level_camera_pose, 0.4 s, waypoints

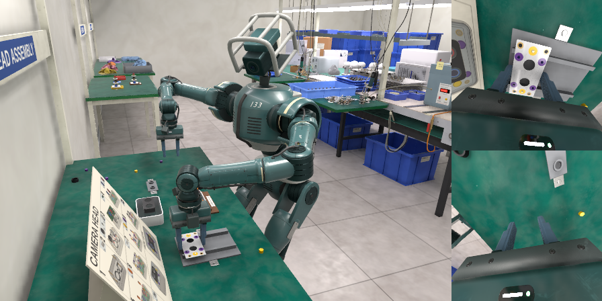R -238 537 1365, 0 100 1, -98 0 -19, 45. L -102 609 835, 0 100 0, 95 0 31, 58. Base. Camera 1434, 0 36 93, 100 0 0
R441634591500600501402500481045 L474652459500600500595500531058 B500500500

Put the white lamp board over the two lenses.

R441634591500600501402500480045 L474650460500600499595500531055
